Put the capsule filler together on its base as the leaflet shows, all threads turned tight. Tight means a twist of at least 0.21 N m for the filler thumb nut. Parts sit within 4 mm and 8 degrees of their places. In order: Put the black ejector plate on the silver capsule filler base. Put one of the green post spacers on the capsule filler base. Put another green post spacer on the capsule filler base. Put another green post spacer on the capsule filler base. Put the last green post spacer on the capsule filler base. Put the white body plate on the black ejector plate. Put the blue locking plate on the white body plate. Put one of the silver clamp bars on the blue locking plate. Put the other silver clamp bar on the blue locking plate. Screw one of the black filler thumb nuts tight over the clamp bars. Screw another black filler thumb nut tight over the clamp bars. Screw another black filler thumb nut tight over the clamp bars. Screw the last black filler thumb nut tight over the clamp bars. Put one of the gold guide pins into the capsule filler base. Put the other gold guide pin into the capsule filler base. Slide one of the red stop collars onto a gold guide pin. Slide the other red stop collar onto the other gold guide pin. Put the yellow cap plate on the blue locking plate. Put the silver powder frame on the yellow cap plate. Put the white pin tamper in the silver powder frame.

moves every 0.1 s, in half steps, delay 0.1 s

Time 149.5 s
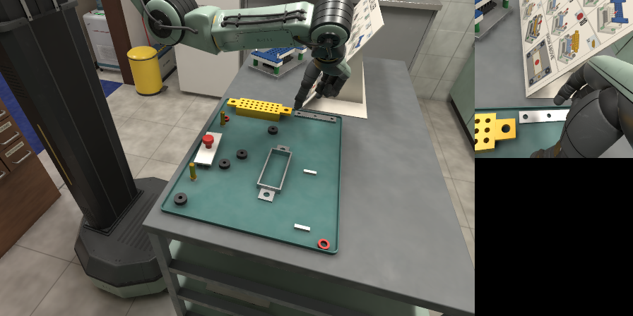C542 R550599417479597511573508568052t520508649i520604650m508553590r487548580e465550420

hold
hold
R500518500
R500536500
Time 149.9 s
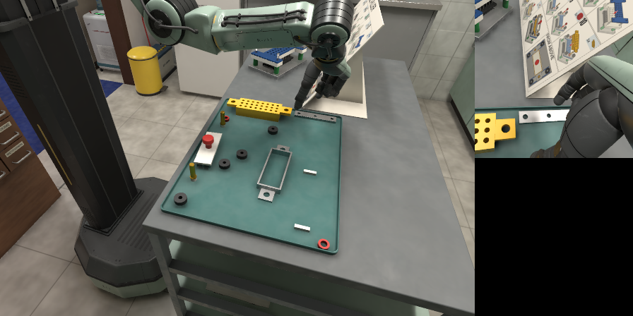C542 R550600417479597511573508568052t520508649i520604650m508553590r487548580e465550420

R498548500
R500550498498500500500
R500544498
R500530500
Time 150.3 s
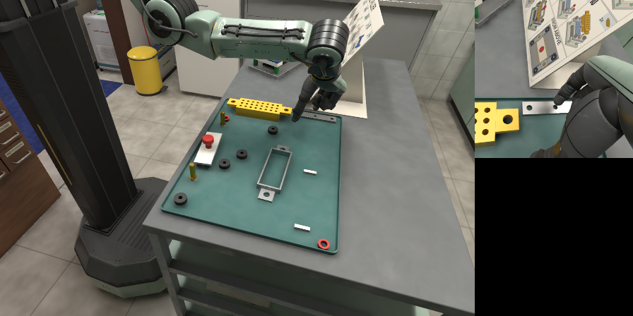C542 R550610417478597510573509568052t520508649i520604650m508553590r487548580e465550420

R500520500
R500514500
R498508493
R495508488i499501500
